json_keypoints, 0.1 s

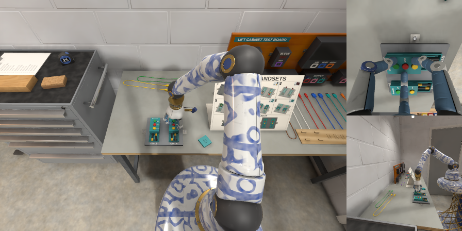R 491 142 49, 0 2 -100, -86 50 1, 36, tips 0 -26 147, 23 13 146, -23 13 146. Base. Camera 12 151 795, 58 0 -82, 0 -100 0
{"arm": {"points": [491.1, 140.0, 169.3, 514.9, 127.7, 49.0, 466.1, 156.1, 49.7], "thumb": [0.0, -26.4, 146.7], "index": [22.6, 13.1, 146.3], "middle": [-22.7, 13.0, 146.5]}, "base": [0.0, 0.0, 0.000]}

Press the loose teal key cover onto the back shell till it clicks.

{"arm": {"points": [491.2, 140.1, 162.1, 515.1, 127.6, 41.8, 465.9, 156.2, 42.5], "thumb": [0.0, -25.8, 146.1], "index": [23.0, 13.2, 146.4], "middle": [-23.1, 13.1, 146.8]}, "base": [0.1, 0.0, 0.000]}
